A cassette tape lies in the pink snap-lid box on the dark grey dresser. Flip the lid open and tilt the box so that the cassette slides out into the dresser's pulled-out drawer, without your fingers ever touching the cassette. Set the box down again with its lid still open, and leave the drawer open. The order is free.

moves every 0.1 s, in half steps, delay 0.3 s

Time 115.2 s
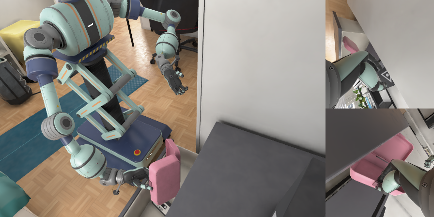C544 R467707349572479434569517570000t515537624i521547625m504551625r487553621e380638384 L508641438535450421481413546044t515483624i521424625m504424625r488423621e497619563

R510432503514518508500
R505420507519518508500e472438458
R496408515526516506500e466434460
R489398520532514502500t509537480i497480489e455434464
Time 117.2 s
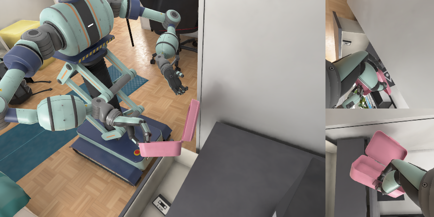C544 R468647360533561428594471518000t515537624i521548625m504551625r487553621e354595363 L508641438535450421481413546044t515483624i521424625m504424625r488423621e497619563

R519470505531520494500
R520472503529520495500e546486501
R527474504529520492500
R539476503529522490500
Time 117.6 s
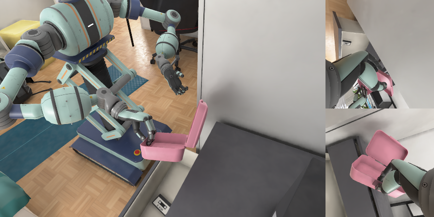C544 R473642361524575439594467496000t515537624i521548625m505551625r487553621e360593362 L508641438535450421481413546044t515483624i521424625m504424625r488423621e497619563

R553486501527520486500
R570492499525520482500
R584502498522518479500
R597508498519518477500e597528526
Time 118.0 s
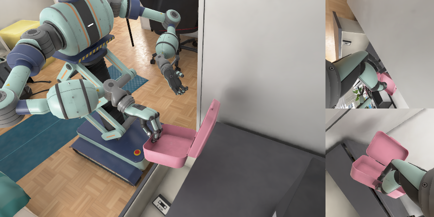C544 R480638362520586453590466474000t515537624i521548625m505550625r487552620e368590362 L508641439535450421481413546044t515483624i521424625m504424625r488423621e497619563

R599512495517516475500e599532533
R595516494516516477500e592534538
R583520492513514480500
R567524490511510486500r501494497
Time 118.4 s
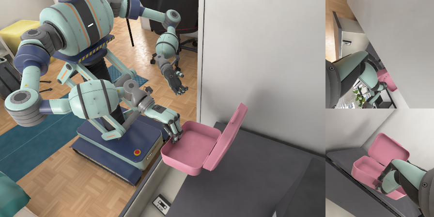C544 R500640361526590465580459456000t516537624i521548625m505550625r487551620e383594365 L508641438535450421481413546044t515483624i521424625m504424625r488423621e497619563

R548530487506506492500
R532534489502502497500
R519532489501500498500
R509524492502500501500i497475487
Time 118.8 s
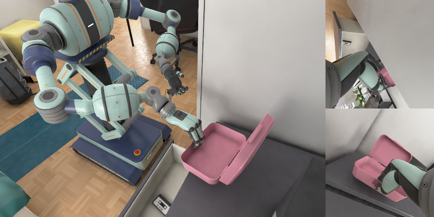C544 R517645359533590473571457444000t516537624i521549625m505549624r487549619e398600372 L508641438535450421481413546044t515483624i521424625m504424625r488423621e497619563

R502518494
R500512500500500500500
R497508500500500500500
R496504502499500502500
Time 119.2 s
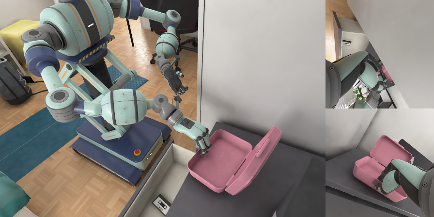C544 R521652357532591475571459442000t517537624i521549625m505549624r487549619e404603376 L508641438535450421481413546044t515483624i521424625m504424625r488423621e497619564

R496500502
Rt506537480r501496498
hold
hold
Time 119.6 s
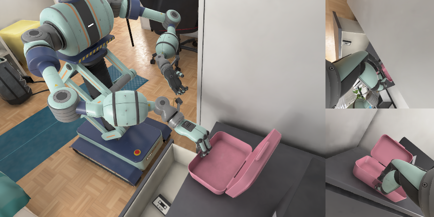C544 R522655357531592475571460442000t517537624i521549625m505549624r487549619e405604377 L508641438535450421481413546044t515483624i521424625m504424625r488423621e497619564

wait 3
R495498503
Rt505537480i497475486r501497499
hold
hold
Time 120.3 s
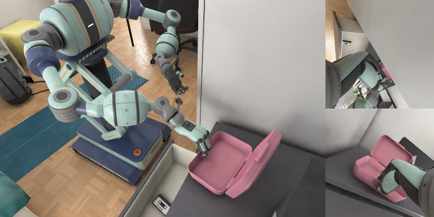C544 R522655357531592475571460442000t517537624i521549625m505549624r488549619e405604377 L508641439535450421481413546044t515483624i521424625m504424625r488423621e497619564

R499500502503500502500t503525490i498482492m500497499r500498499
R499500502505500507500t501506498i500495498m500499499r500499500
Rt500499500i500499500m500500499r500501500
Ri499500500m500501500
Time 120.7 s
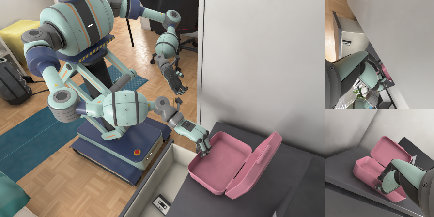C544 R521655357531592475571461442000t517537624i521549625m505550625r488550620e405605377 L508641439535450421481413546044t515483624i521424625m504424625r488423621e497619564

Rt500499500i499500500
R496498502i500500499m500501500r500501500
R496488502t500497500i501504500m500504500r500504500e520494511
R495476503t500493500i500505498m500510500r500509501
R495462503t499490500i500518498m500512501r500510501
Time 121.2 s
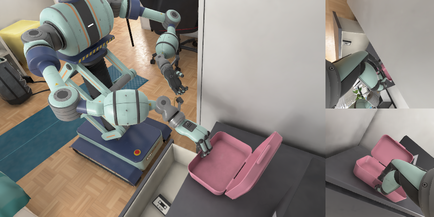C544 R521655357528593477573464441001t516535624i521552626m504551625r488551620e406604377 L508641439535450421481413546044t515483624i521424625m504424625r488423621e497619564

R491456505t499489500i500513498m500513501r500510501
R477450510t499490500i500516500m500512500r500511500
R459450519t500495500i500508501r500511500
R439448528t500499500i500505501e465478477
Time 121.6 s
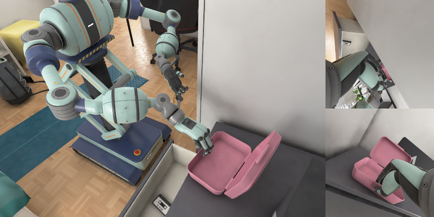C544 R521651357528593477573464441016t516528624i521557625m504560625r488559621e405601376 L508641439535450421481413546044t515483624i521424625m504424625r488423621e497619564

R423450536t500501500
R416454538t500502500
R414454537
R416454535e453484483
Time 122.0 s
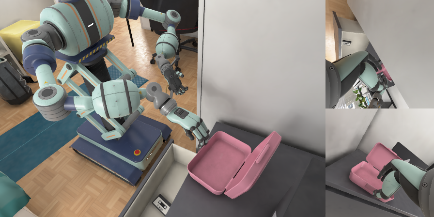C544 R514640360528593477572463442038t515519624i521572625m504572625r488572621e398596371 L508641438535450421481413546044t515483624i521424625m504424625r488423621e497619564

R419456535e456478485
R434462532
R454476522
R476486511
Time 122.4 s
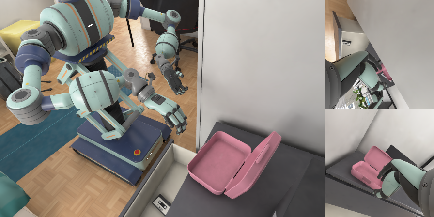C544 R496631368529593477572463442036t515521624i521572625m504572625r488573621e384592365 L508641439535450421481413546044t515483624i521424625m504424625r488423621e497619564

hold
hold
hold
hold
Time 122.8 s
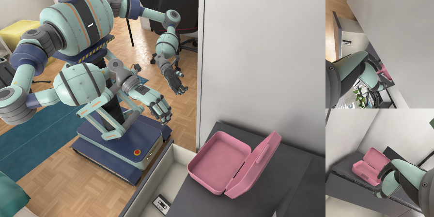C544 R486625372528593477572463442036t515521624i521572625m504572625r488573621e376589363 L508641439535450421481413546044t515483624i521424625m504424625r488423621e497619564

hold
hold
hold
hold
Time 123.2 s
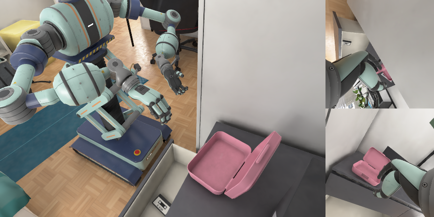C544 R486625373528593477573464442036t515521624i521572625m504572625r488573621e376589363 L508641439535450421481413546044t515483624i521424625m504424625r488423621e497619564

hold
hold
hold
hold
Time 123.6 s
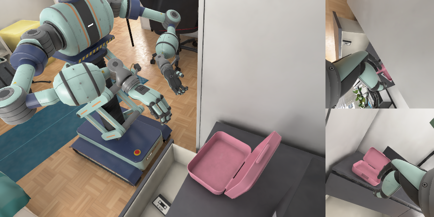C544 R486625372528593477573464442036t515521624i521572625m504572625r488573621e376589363 L508641439535450421481413546044t515483624i521424625m504424625r488423621e497619564

done
